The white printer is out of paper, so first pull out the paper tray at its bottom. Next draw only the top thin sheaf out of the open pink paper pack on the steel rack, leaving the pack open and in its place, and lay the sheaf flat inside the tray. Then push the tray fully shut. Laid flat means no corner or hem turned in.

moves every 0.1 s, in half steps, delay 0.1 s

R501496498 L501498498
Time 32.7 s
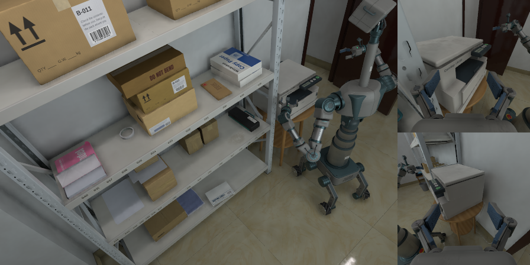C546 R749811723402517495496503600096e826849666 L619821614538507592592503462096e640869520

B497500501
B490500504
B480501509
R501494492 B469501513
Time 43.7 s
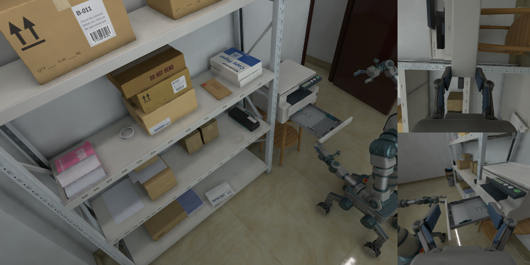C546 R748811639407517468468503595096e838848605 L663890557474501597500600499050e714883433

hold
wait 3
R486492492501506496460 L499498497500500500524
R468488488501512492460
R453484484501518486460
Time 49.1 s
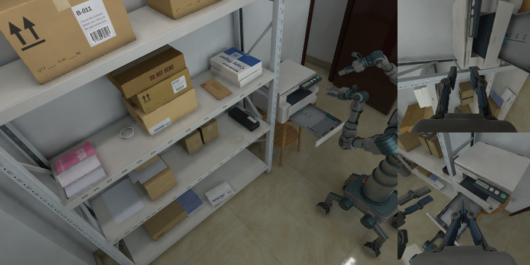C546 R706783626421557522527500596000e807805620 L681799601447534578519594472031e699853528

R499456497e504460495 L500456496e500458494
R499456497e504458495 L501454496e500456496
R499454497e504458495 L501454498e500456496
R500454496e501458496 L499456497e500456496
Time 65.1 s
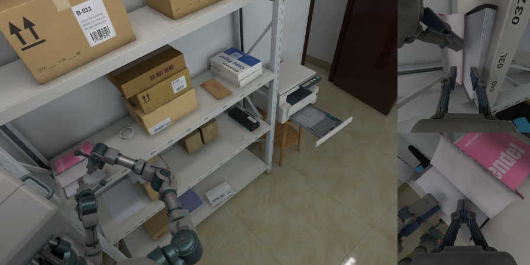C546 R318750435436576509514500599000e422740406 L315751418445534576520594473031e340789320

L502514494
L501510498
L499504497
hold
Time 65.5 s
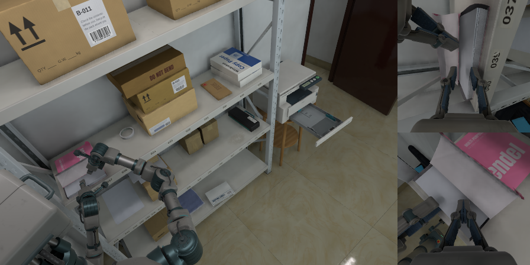C546 R318750435436576509514500599000e422740406 L315754417445534576520594473031e340791319

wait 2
R500498496
R500502496
R501504496
R501504496
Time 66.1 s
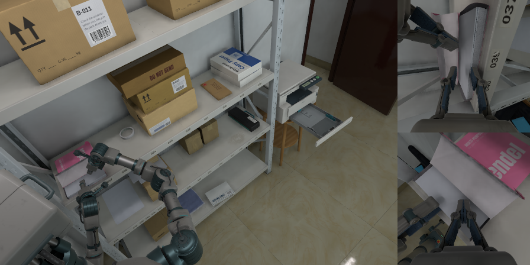C546 R318750435436576509514500599000e422740406 L315754417445534576520594472031e340791319

R501504496
R500504496
R500504496
R500504496
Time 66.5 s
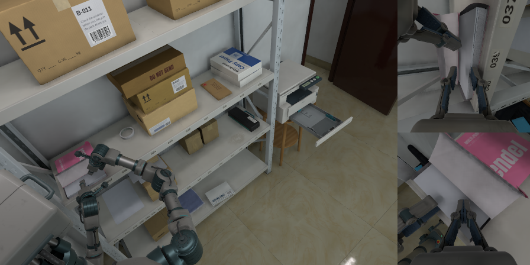C546 R318752435436576509514500599000e423741406 L315754417445534576520594473031e340791319

R501504496
R501504496
R501504496
R500504496
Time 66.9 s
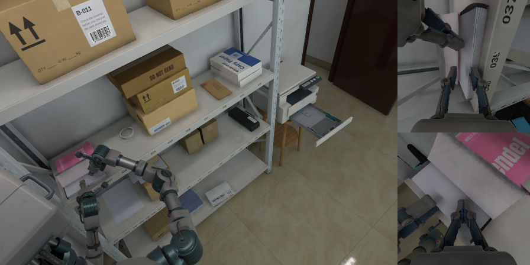C546 R318753435436577509514500599000e423742406 L315754417445534576520594473031e340791319

R500496496
hold
hold
hold
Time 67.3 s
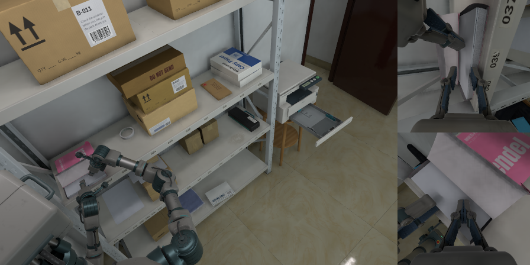C546 R318753435436576509514500599000e423742406 L315754417445534576520594473031e340791319

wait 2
R500500496
hold
R506500490
R510500485
R512500481
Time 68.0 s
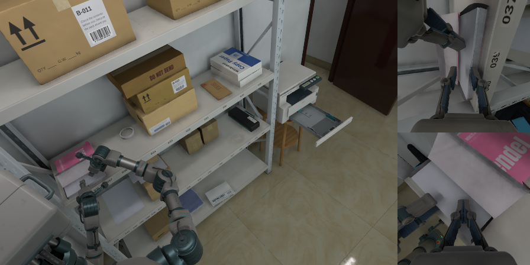C546 R319754434436576509514500599000e424743407 L315754417445534576520594473031e340791319

R512500479
R512500479
R512500481
R512500481
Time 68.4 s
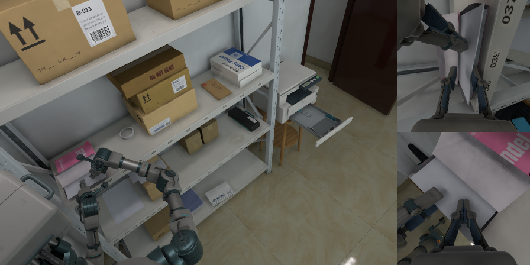C546 R321754431436576509514500599000e427744408 L315754417445534576520594472031e340791319

R512500481
R508500486
hold
hold
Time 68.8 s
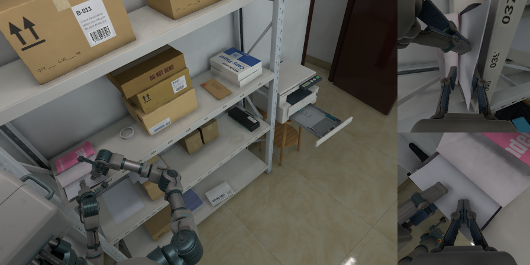C546 R323754428436576509514500599000e429746408 L315754417445534576520594472031e340791319

L504504491500500500470
L508510486
hold
L500498494
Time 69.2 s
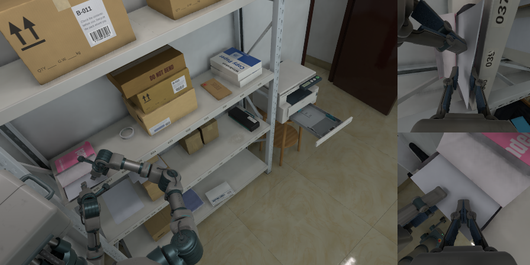C546 R323754428436576509514500599000e429745408 L316756416445534576520594472015e341792317

hold
hold
L500496496
hold
hold
L500496494
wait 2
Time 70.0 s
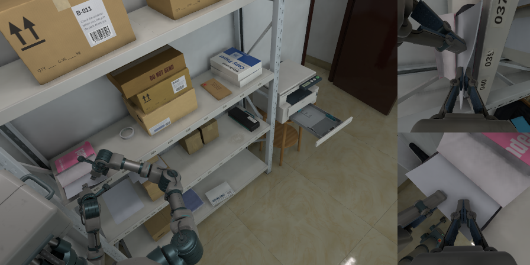C546 R323754428436576509514500599000e429745408 L317756416445534576520594472002e341793317

hold
R506482500
R518462505500500500540
R540448503501496503540
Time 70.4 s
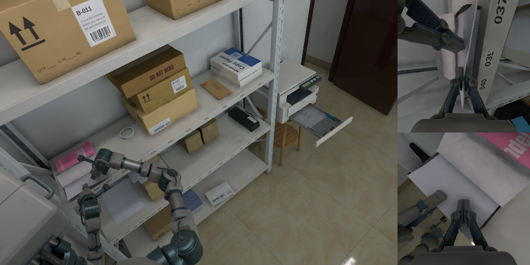C546 R324752429436576509514500599000e429745408 L317756416445534576520594472002e341793317

R560446495502490507540 L500496494
R579454490500486511540 L512496481504500501500
R590466484499484513540 L524496466505500504500
R594470479499482513540 L537494448508498507500
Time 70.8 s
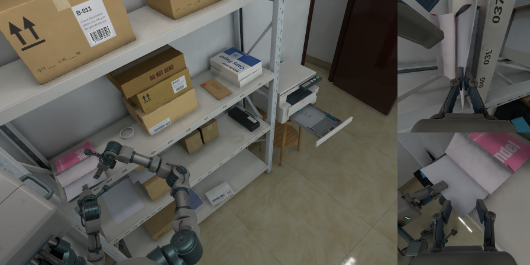C546 R338742428431572504506500600060e440744411 L318756413445533577519595474002e342794316

R592470478499482513528 L547494435510498508500e513536462
R592470478499482513500 L550496427512500507500e511536455
R592470478499482513500 L549496424512500507500e514536454
R592470478499482513500 L549494424512498509500e517532455
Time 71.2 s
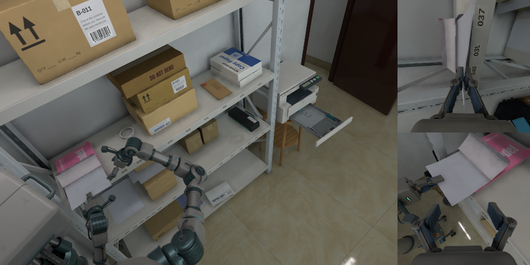C546 R358736425424565495494500600096e459748412 L328755400443524579514597481002e345802308

R588472478499482513500 L547494428510498508500e517528457
R573476483498484510500 L538496442509500505500e514522465
R553482486500488506500 L527498459507500505500e510516474
R525490490 L513498477e505508487
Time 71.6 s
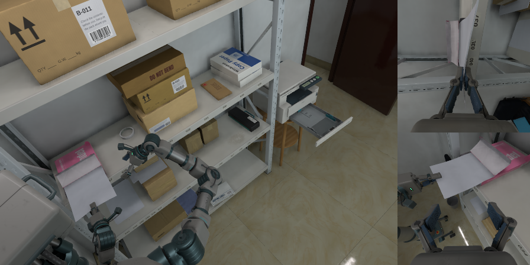C546 R376731421420558486483499599096e476750410 L338754387442515580509599488002e348808298

Le501500498
R497498497498498499500
hold
hold
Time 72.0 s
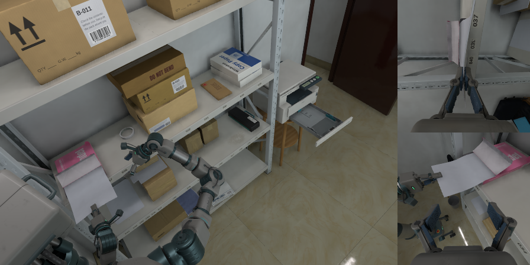C546 R378731421420558484481500598096e478750409 L339755385442514580508599488002e349809296

R500496496
hold
hold
hold
B498500500
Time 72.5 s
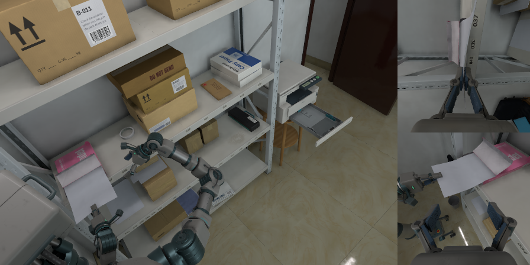C546 R378730421420558484481500598096e478750409 L339755385442514580508599488002e349809296

L500496496 B490500500
B476500500
B461500500
B449500500
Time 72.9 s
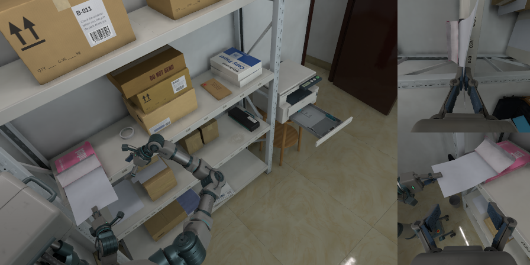C546 R380731417420558484481501598096e481750405 L341755381442515580509599488002e351809292

B443499500
B442499501
B447500501
B454500500
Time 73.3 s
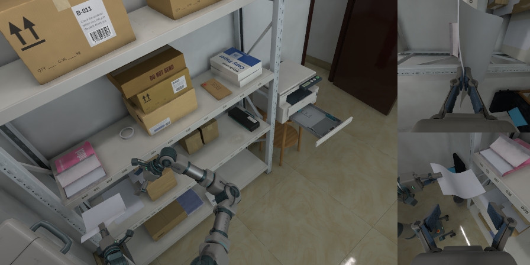C546 R397730395420558484480499598096e495750387 L358754359442514580508599489002e365809274

B466500500
B481500500
B495499500
B501495499
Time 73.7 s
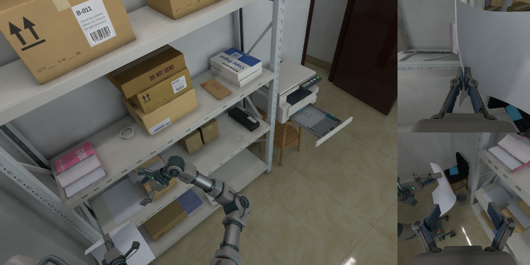C546 R404730385420558484481499598096e503750374 L365754349442514580508599489002e374809261

B502489500
L504496500502500501500 B502482500
B502476500
B501471499
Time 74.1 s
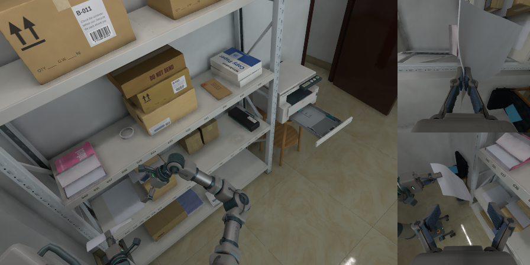C546 R405730389420558484481500598096e507750377 L366755353442514580509599489002e377809265

B501466499
B502461500
B502456500
L501498503 B502451499
